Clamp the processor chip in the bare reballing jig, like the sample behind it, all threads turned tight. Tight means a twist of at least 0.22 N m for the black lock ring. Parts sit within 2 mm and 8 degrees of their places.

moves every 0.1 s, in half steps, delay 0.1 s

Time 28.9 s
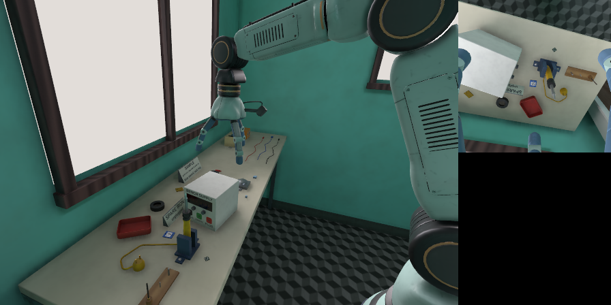C521 R499554401500600500441500419142t500418647i571541647m429541647e566478347

hold
B501499500
B502496501
B505492503
B508488505
B510484506
B512481507
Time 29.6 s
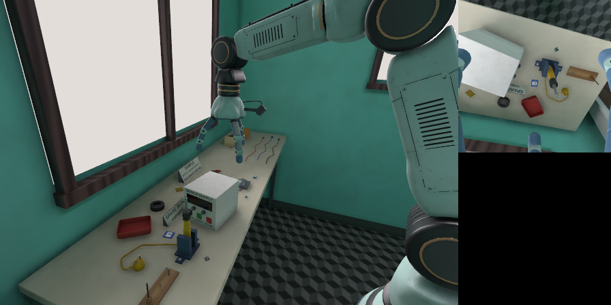C521 R499554404500600500441500419142t500418647i571541647m429541647e566478350

B514478508
B516475510
B518472511
B520469512
B522467512
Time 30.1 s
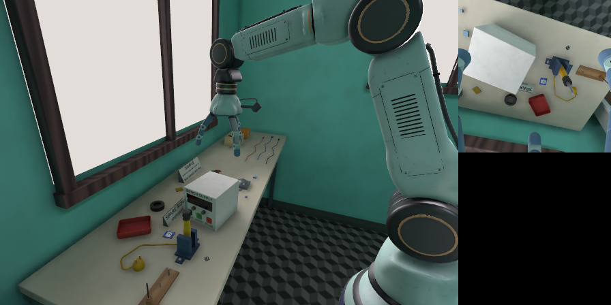C521 R497554416500600500444500417142t500418647i571541647m429541647e566478365

B523466513
B524464514
B524463514
B524462514
B525462514
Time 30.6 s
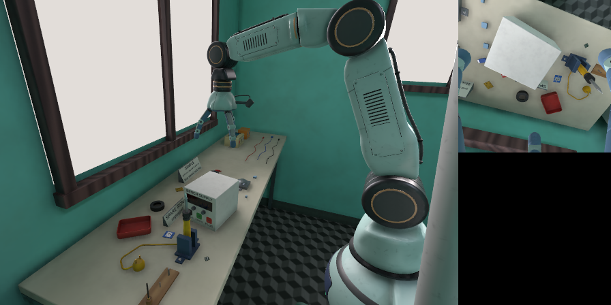C521 R493554434500600500449500414142t500418647i571541647m429541647e565478386

B525462514
B524463514
B523464514
B523465514
B522467513
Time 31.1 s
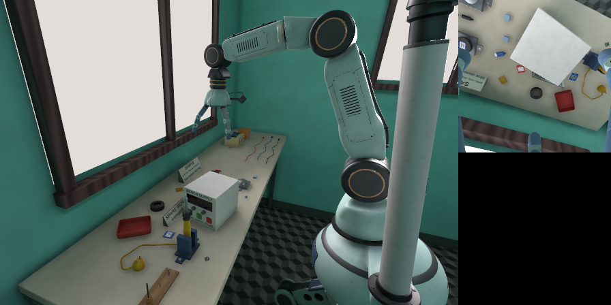C521 R489554453500600500453500412142t500418647i571541647m429541647e563478409

B520469512
B518471511
B517475509
B515477508
B512481507
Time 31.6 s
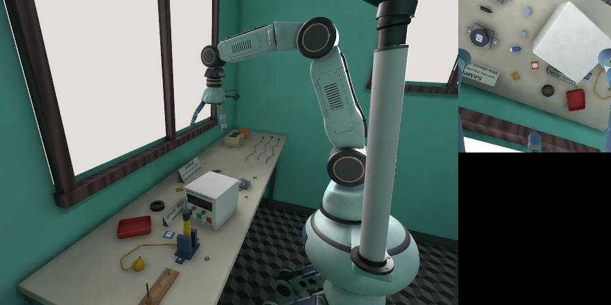C521 R484554469500600500457500410142t500418647i571541647m429541647e560478428

B510484506
B508488505
B506491504
hold
hold
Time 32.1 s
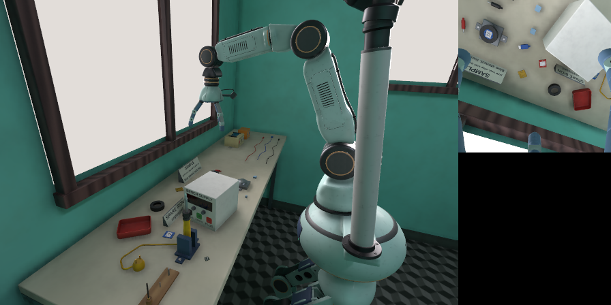C521 R482554476500600500459500409142t500418647i571541647m429541647e559478437

hold
hold
hold
hold
hold
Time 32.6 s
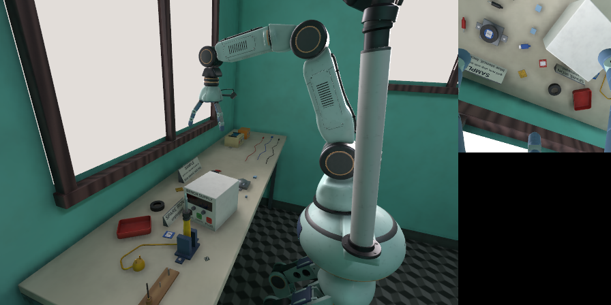C521 R482554476500600500459500409142t500418647i571541647m429541647e559478437

hold
hold
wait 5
R498504501500502500500t500504500i496498500m504498500
R496510501t500512500i490494500m510494500
R492522500500506500500i490494500m510494500
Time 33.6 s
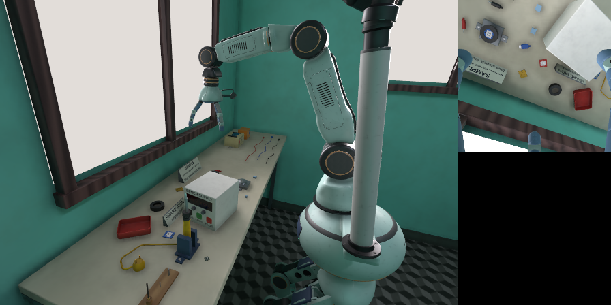C521 R481555476500600500458500409141t500421647i568539647m432539647e559478437

R488532501500508500500t500509499i491495499m509495499
R482540503500510500500t500506500i491495500m509495500
R480548503500514500500t500506500i490495500m510495500
R478552504500518500500t500506500i490494500m510494500
R478552504500518500500t500507500i490494500m510494500
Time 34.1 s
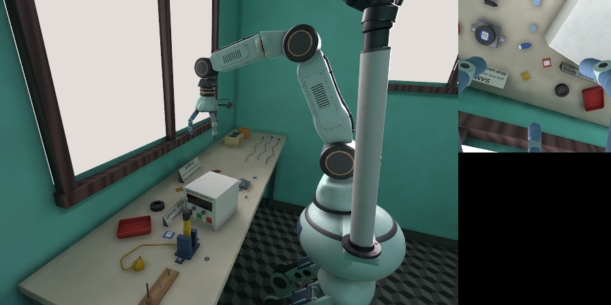C521 R477565477500600500449500414107t500436647i552530647m448530647e554480439

R478552504500518500500t500507500i490494500m510494500
R478554502501520502500t500508500i490494499m510494499
R476552502501520502500t500508500i490494494m510494494
R476552504500520500500t500509500i490494490m510494490
R476552504500518500500t500509500i489494488m511494488
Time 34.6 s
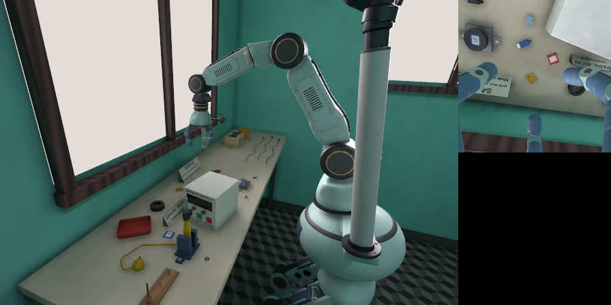C521 R471580478500600500434500425073t500448647i535520643m465520643e546486443

R476552504500518500500t500512494i496498494m504498494
R476550504501520502500t500512491i497498496m503498496
R474550505501520502500t500512488i498499498m502499498
R474550505500518500500t500510494i497498498m503498498
R474552503500518500500t500511499i488493493m512493493
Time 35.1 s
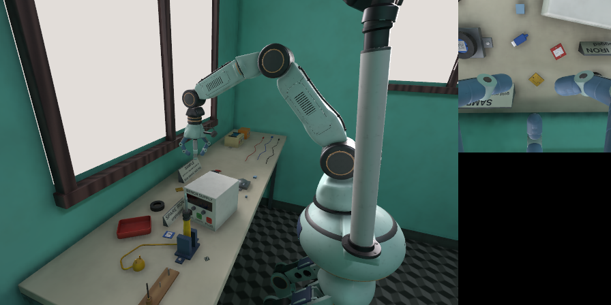C521 R464594479500600500422500438048t500467636i527516633m473516633e537493446

R472552503501520502500t500498502i499500500m501500500
R472550505501520502500t500498497
R472550505500518500500t500499497i501501501m499501501
R472550503500518500500t500501497i503501501m497501501
R472550503500520500500
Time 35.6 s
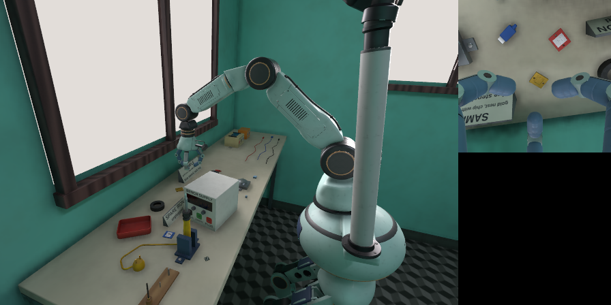C521 R457608480501600499412500453041t500470634i524514632m476514632e528502449

R470550506501520502500
R470550506501518502500
R472548505500518500500
R474550505500518500500
R476550504501516502500
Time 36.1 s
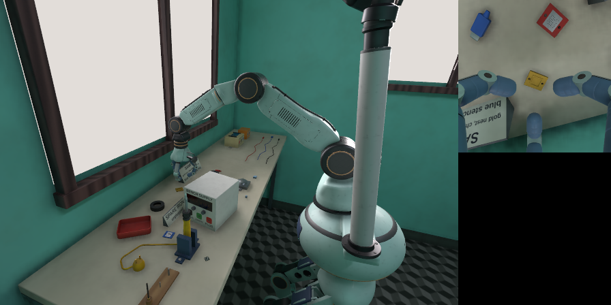C521 R449622481501600499405500470044t500470633i526515633m474515633e519514452

R482542503501512502500
R490536503500510500500
R496524501500506500500
R498516501
R500508500501502502500
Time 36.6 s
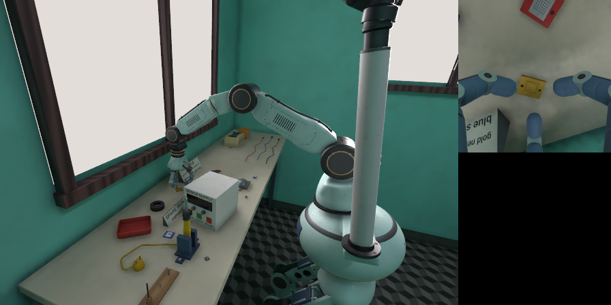C521 R446632482500600499402500479044t500470633i526515633m474515633e515523454

R500502500
hold
hold
R499512504
R498522509500498500500
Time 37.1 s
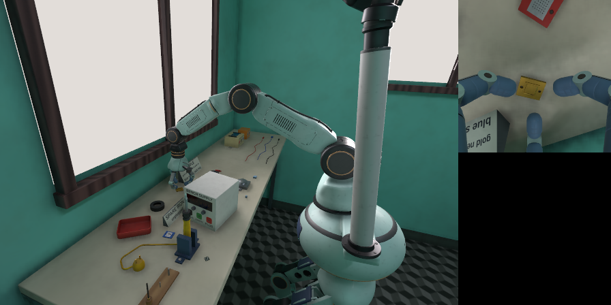C521 R445632482500600500402499480044t500470633i526515633m474515633e515524454

R498526509
R498524509500498500500
R500520506
R499514502t500506500i495498500m505498500
R500510500
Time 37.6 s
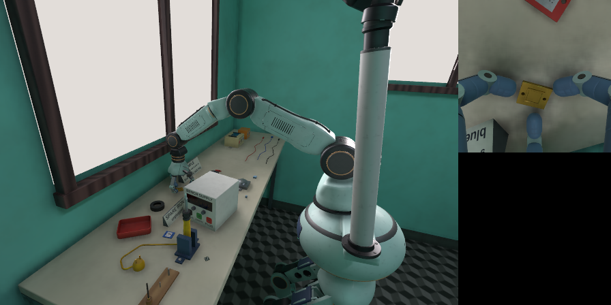C521 R445639484500600499402500478043t500471633i526515633m474515633e513529455

R500510500t500505500i495497500m505497500
Rt500503500i496497500m504497500
Rt500499499i499499499m501499499
Rt500501498i496498497m504498497
Rt500502498i494497497m506497497
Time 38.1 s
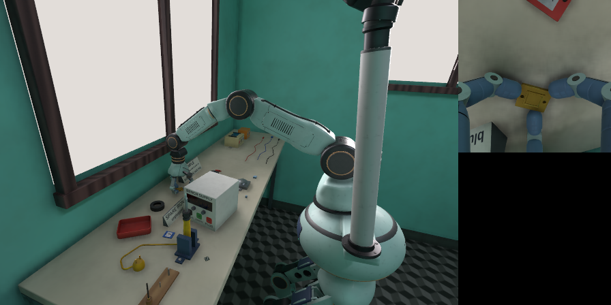C521 R445640484500600500402500478033t500476632i522512633m478512633e513529455

Rt500503498i494497497m506497497
hold
hold
R498488499t500503499
R497470497500498500500
